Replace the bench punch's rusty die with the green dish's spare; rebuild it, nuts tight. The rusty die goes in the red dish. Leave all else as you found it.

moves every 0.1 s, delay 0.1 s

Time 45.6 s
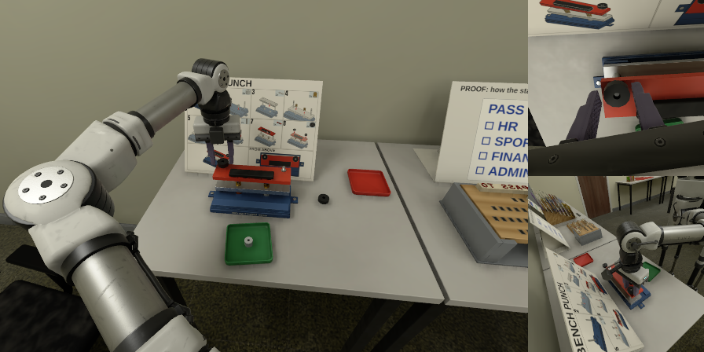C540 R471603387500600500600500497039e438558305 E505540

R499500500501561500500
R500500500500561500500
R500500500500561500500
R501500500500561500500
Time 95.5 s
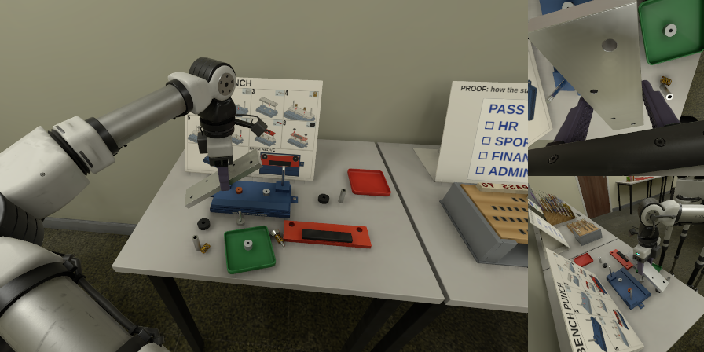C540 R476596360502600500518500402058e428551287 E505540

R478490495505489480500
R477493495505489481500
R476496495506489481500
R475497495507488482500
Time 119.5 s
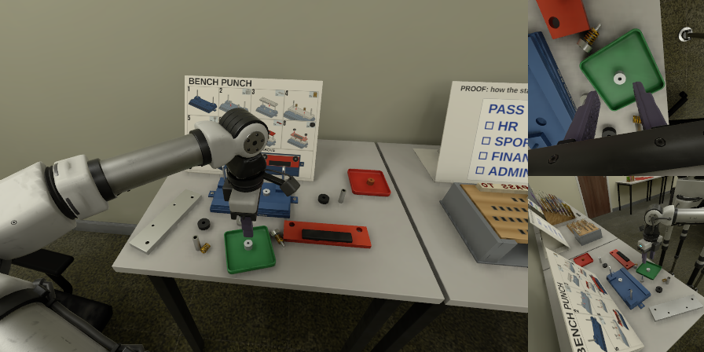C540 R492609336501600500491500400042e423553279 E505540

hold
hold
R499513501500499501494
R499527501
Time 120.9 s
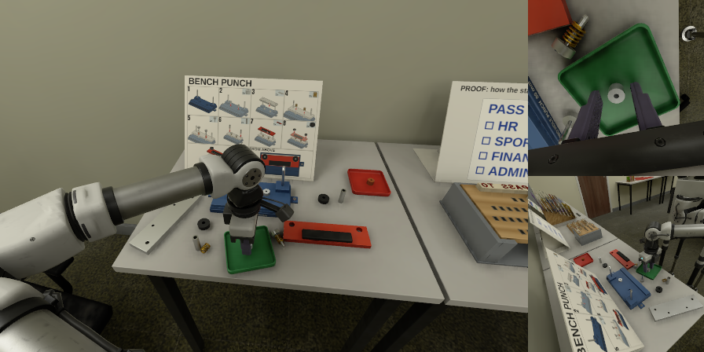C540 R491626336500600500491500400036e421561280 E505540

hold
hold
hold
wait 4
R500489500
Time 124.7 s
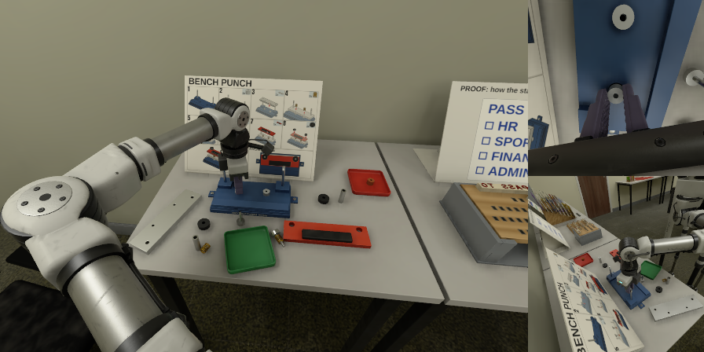C540 R482622380500600500526500403018e435563303 E505540

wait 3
R500500499
R500500500
hold
hold
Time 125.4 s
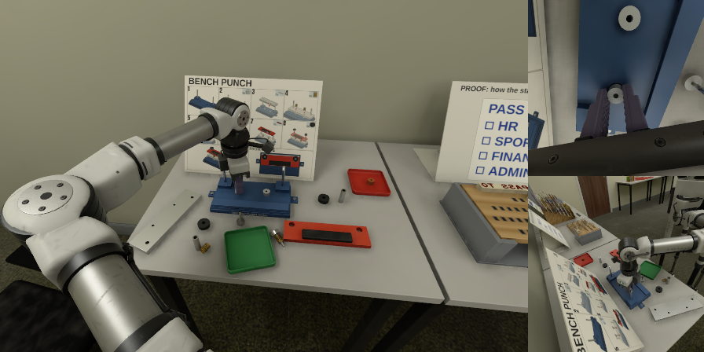C540 R482622379499600500529500404018e435562303 E505540

R501501498
R500501498
R498501499
R498502499
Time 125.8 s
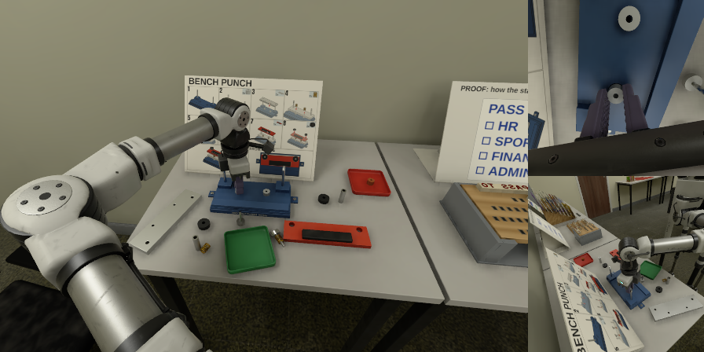C540 R482622379499600500529500404018e435562303 E505540

R499502499
hold
R500502499
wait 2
R500502500
R499502500500498499500
R499502500500484499500
R498502499500474500500
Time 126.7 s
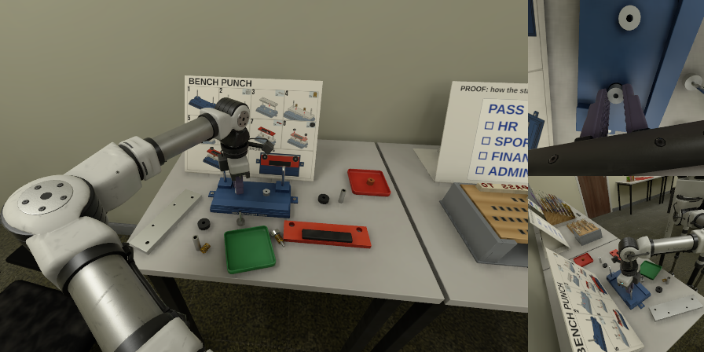C540 R482622380500600500530500405018e435562303 E505540

R499503499499493500500
R499503498499522500500
R500503498500538500500
R501503498500536501500
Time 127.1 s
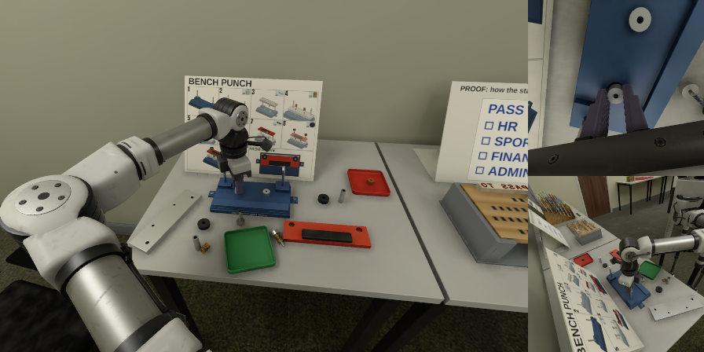C540 R482622379500600500535500406018e435562303 E505540

R502503499499508501500
R501503500499478500500
R501503501499462499500
R500503501500464499500
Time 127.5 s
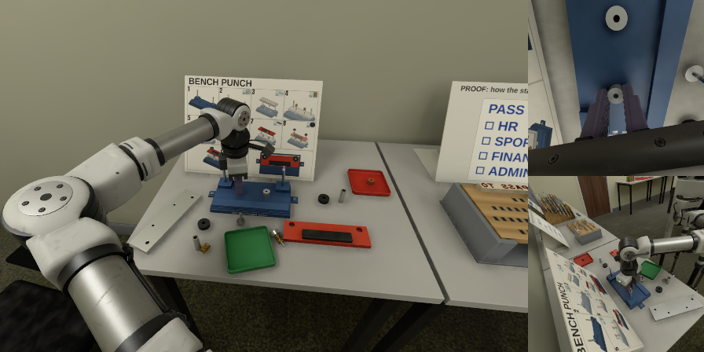C540 R482622379499600500522500402018e435562303 E505540

R499502501500492500500
R498501501500523500500
R497499500500538500500
R497500499500535501500
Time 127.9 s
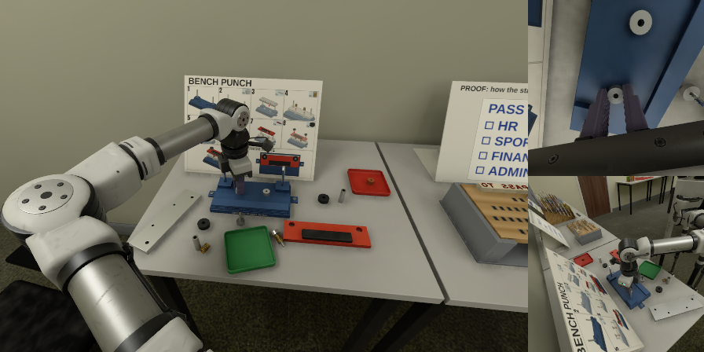C540 R482623380500600500535500406018e435562303 E505540

R497500499500508501500
R498500499500480501500
R499500500500478501500
hold
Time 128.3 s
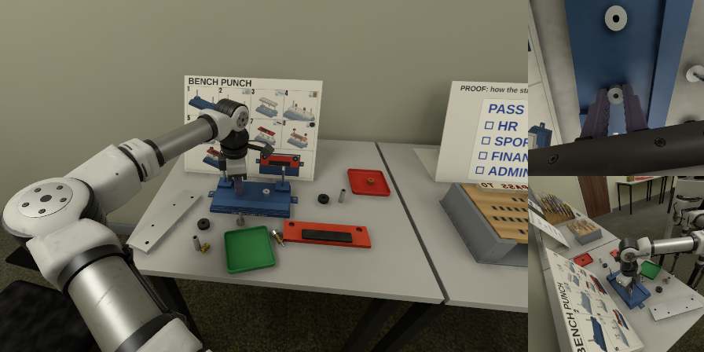C540 R482623379500600500521500402018e434563303 E505540

hold
hold
R498501499
R498503499500500500518
hold
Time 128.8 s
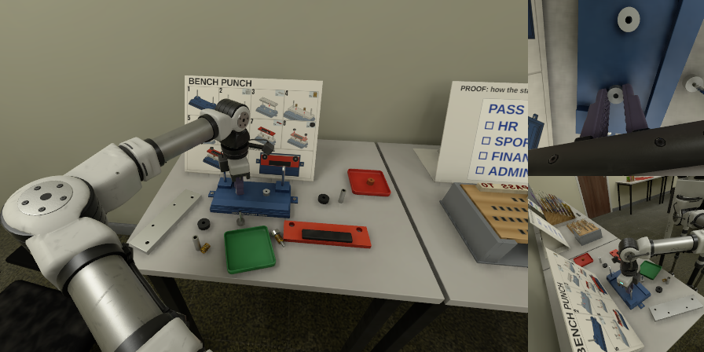C540 R482623379500600500528500404018e435562303 E505540

hold
hold
R499501500
hold
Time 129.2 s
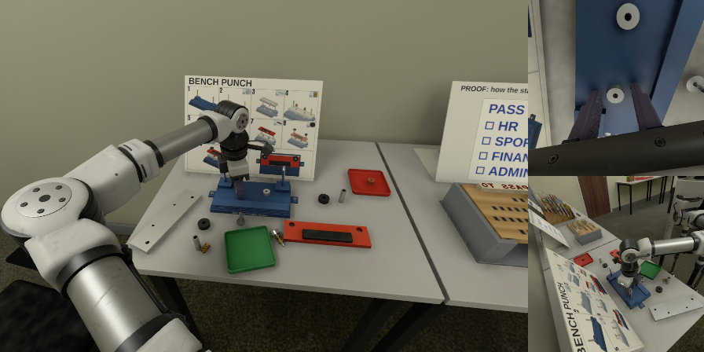C540 R482624379500600500528500404036e434563303 E505540

hold
hold
R500489500500499500538
R500475500500498500500
R499458498500493500500
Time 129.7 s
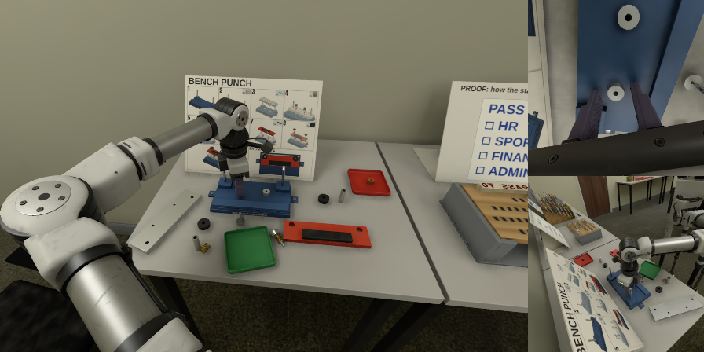C540 R482621379500600500529500404036e435562303 E505540

R498448495500487500500
R492448489500483500500
R485457483500482500500
R472476478499481500500
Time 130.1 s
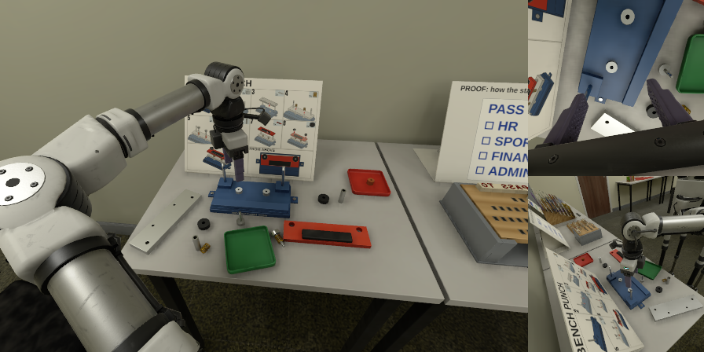C540 R479600376500600500547500412074e435552299 E505540

R461495474499480500500
R452511474500478500500
R449519476500477500500
R448525479499477500500
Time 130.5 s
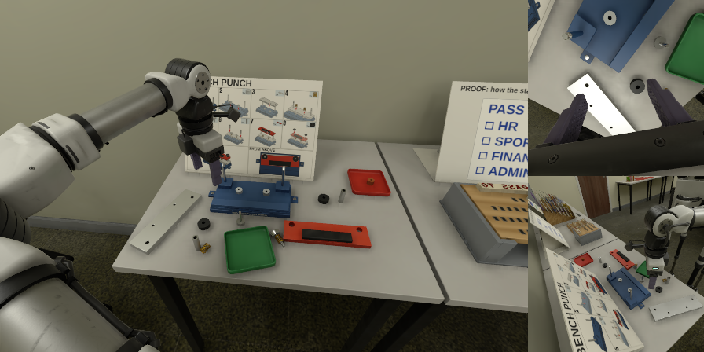C540 R462599365500600500572501431074e428548285 E505540

R449526482499479500500
R456523486500484500500
R465518490500488500500
R477512494500493500500
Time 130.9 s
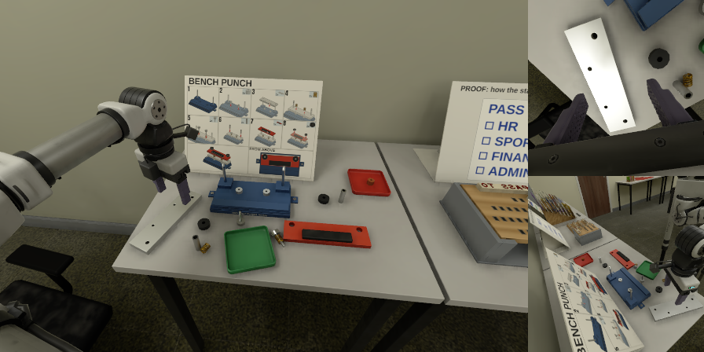C540 R443609358500600500588500453074e421552272 E505540

R486506497500496500500
R494502499
R498501500
hold
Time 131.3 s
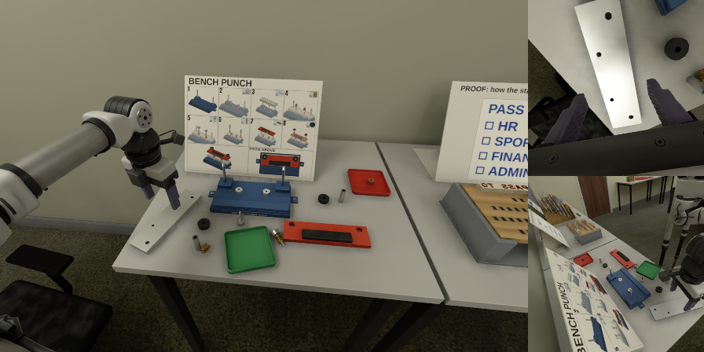C540 R438612357501600500591499458074e419554269 E505540

hold
R500513500
R500526500
R500534501
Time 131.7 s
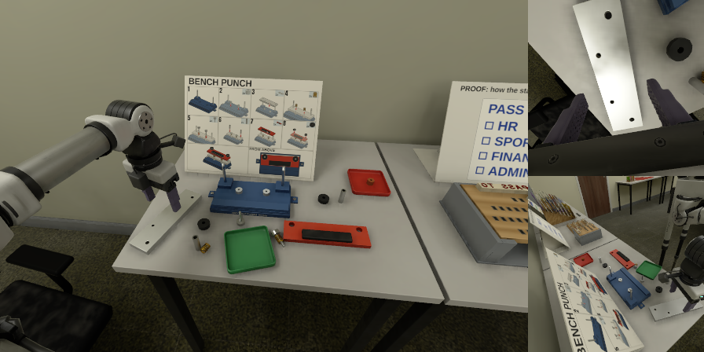C540 R437615357500600500591499458074e419555269 E505540

R500532501
R500525500
R500514499
R500506500
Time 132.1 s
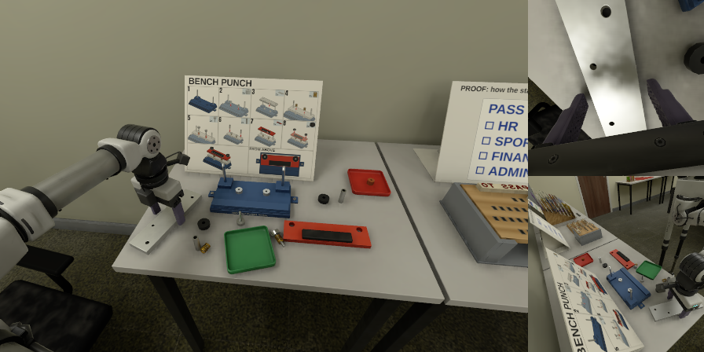C540 R437627357500600500591499458074e418561270 E505540

hold
hold
R500500500500500500471
hold
hold
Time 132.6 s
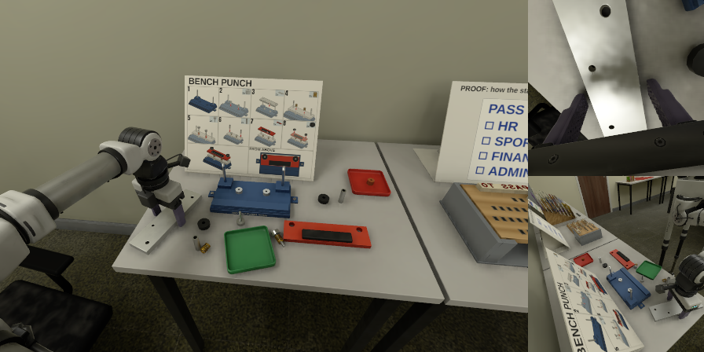C540 R437628357500600500591500458074e418562270 E505540

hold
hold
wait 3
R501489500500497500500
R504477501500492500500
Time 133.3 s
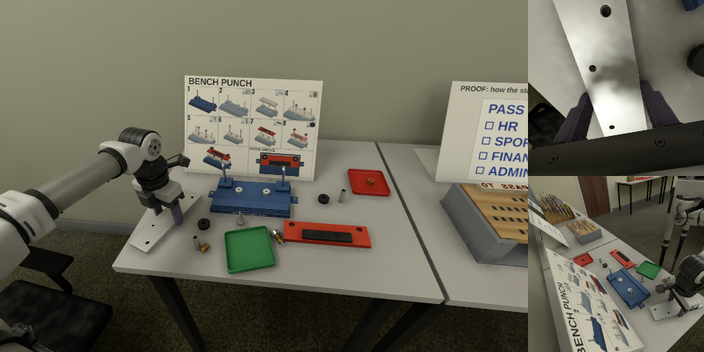C540 R437628357500600500591499458058e418562270 E505540

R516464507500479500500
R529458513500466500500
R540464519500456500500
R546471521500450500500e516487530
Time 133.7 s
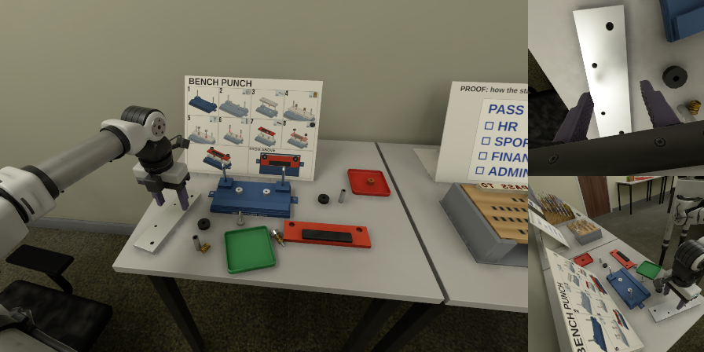C540 R444615360500600500599500486059e421554273 E505540

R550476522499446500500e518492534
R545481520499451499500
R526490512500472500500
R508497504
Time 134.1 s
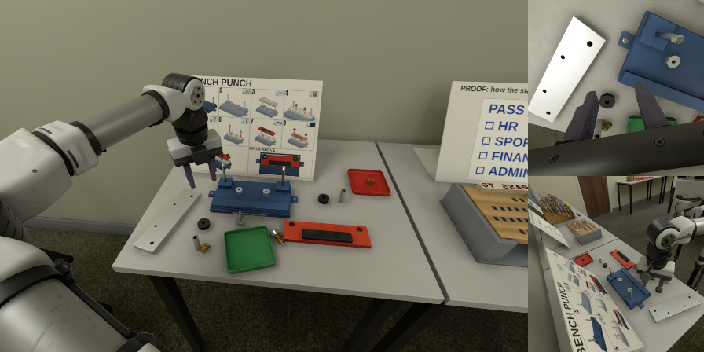C540 R463604369500600499583500556045e429547286 E505540

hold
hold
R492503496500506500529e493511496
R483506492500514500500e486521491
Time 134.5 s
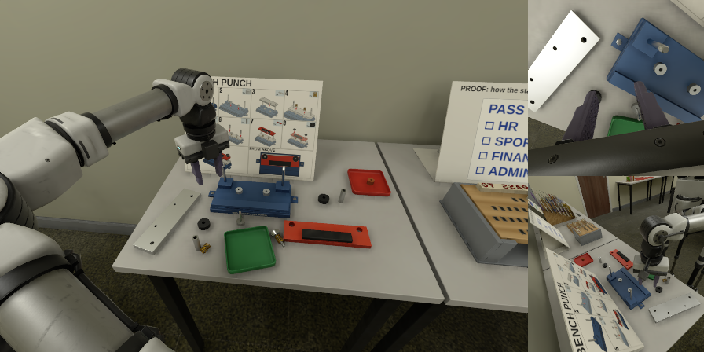C540 R465603370500600500579500562045e430546287 E505540

R471510487500528500500e482524483
R464512484500540500500e482522477
R460513481500546500500e484515473
R461512482501546500500e486511472
